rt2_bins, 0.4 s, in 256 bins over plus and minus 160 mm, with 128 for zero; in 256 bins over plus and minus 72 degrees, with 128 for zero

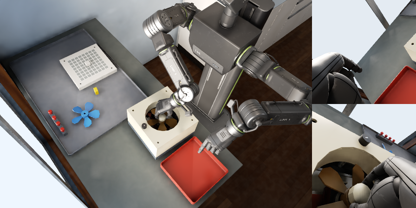R 480 62 120, 0 0 -100, 80 -60 0, 18, tips 13 19 104, 13 61 106, 5 37 62, -8 34 56, -18 33 50. L 503 322 289, 0 0 -100, -97 26 0, 61, tips 13 11 103, 13 -89 104, 5 -36 63, -8 -33 56, -18 -33 50. Base. Camera 920 417 1138, -39 -36 -85, -73 68 5

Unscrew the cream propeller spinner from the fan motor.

0 128 128 128 128 128 143 254 129 141 125 130 115 125 128 128 124 128 128 126 128 129 126 128 128 128 128 128 128 63 128 128 128 128 128 128 128 128 128 128 128 128 128 128 128 128 128 128
